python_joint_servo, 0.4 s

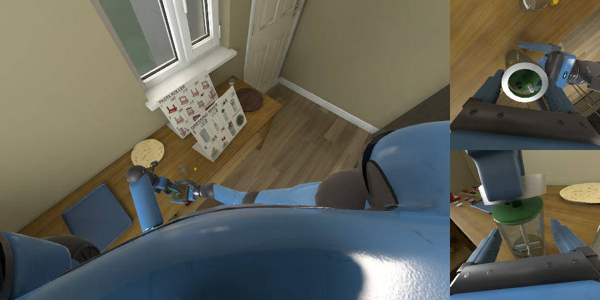R joints -46 11 35 131 -41 35, 346 219 71, 22 95 -21, 97 -23 -1, 94. L joints 14 -10 109 14 -107 153, 348 229 147, -8 -26 -96, -27 -92 27, 78. Torso joints 810. Base. Camera 94 -13 956, 45 -10 -89, -22 -98 0
right.servo_j([-0.802, 0.190, 0.618, 2.279, -0.719, 0.604])
right.gripper.move(0.094)
left.servo_j([0.245, -0.174, 1.900, 0.248, -1.859, 2.667])
left.gripper.move(0.078)
torso.move(0.810)
base.move(0.000, 0.000, 0.000)

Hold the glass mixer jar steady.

right.servo_j([-0.801, 0.191, 0.616, 2.280, -0.720, 0.603])
left.servo_j([0.176, -0.201, 1.903, 0.197, -1.799, 2.718])
left.gripper.move(0.065)
